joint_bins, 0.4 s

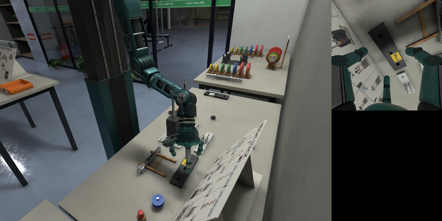R joints 11 5 75 -34 -54 -122, 429 -120 85, 0 0 -100, -56 83 0, 99, tips 0 -58 152, 50 29 152, -50 29 152. Torso joints 837. Base. Camera 687 -599 636, -51 69 -51, 82 57 -4

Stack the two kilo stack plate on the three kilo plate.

128 129 122 126 132 132 172 128 128 128 128 128 128 128 128 128 128 128 128 128
